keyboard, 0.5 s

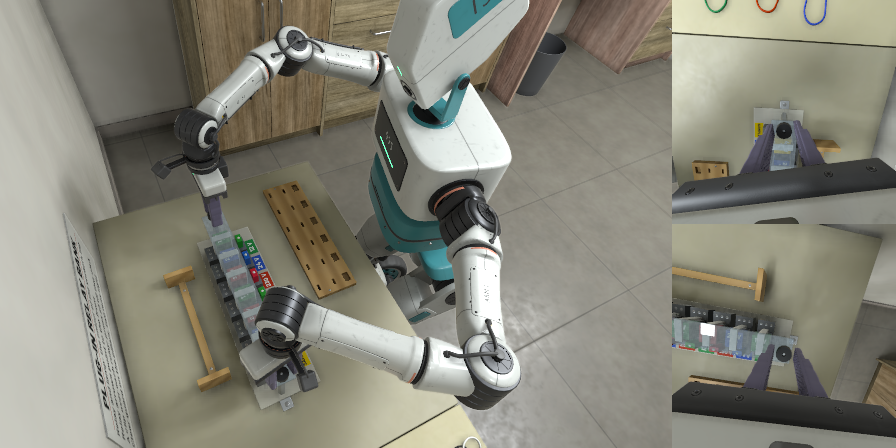R -205 836 640, 0 100 0, -48 0 87, 36. L -20 837 275, 0 100 0, -78 0 -62, 36. Base. Camera 952, 8 80 60, 100 -10 0

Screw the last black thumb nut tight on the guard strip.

R> q60 L> r1 q60
